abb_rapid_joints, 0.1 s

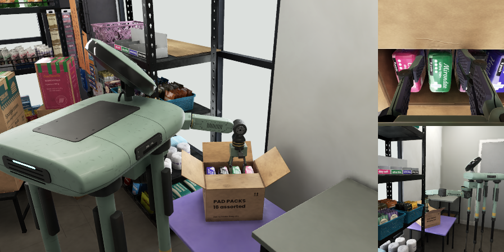R joints -25 98 100 88 81 80 89, 763 -178 763, 0 0 -100, -49 87 0, 56. Torso joints 599. Base. Camera -601 -632 1641, 81 44 -40, 47 -88 -2
MoveAbsJ [-25.1,98.3,99.9,88.1,80.9,80.4,89.4], vmax, fine, tool0;
g_MoveTo 55.6;
Set_torso [598.9];
Set_base [0.0,0.0,0.0];

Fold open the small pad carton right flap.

MoveAbsJ [-25.2,98.5,98.5,87.2,78.4,82.0,90.6], vmax, fine, tool0;
g_MoveTo 55.8;
Set_base [0.0,0.1,0.0];
